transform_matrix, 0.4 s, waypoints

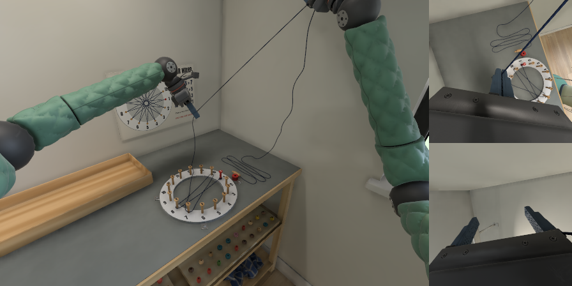R 870 -359 714, 77 27 57, 54 19 -82, 100. L 962 -15 252, 3 -50 -86, -100 -7 0, 1. Base. Head -6 28. Camera 156 -12 550, 88 -9 -47, -10 -100 0
right matrix: 0.335 0.540 0.772 0.870 -0.942 0.195 0.273 -0.359 -0.003 -0.819 0.574 0.714; gripper: 0.100
left matrix: 0.059 -0.998 0.034 0.962 -0.863 -0.068 -0.501 -0.015 0.502 0.001 -0.865 0.252; gripper: 0.001
base: 0.000 0.000 0.000
head: -0.098 0.480

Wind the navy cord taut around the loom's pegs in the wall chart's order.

right matrix: 0.328 0.545 0.772 0.879 -0.945 0.182 0.273 -0.335 0.008 -0.818 0.574 0.676
left matrix: 0.016 -1.000 0.016 0.960 -0.862 -0.022 -0.506 -0.040 0.506 -0.005 -0.862 0.145
base: 0.000 0.000 -0.001
head: -0.113 0.479
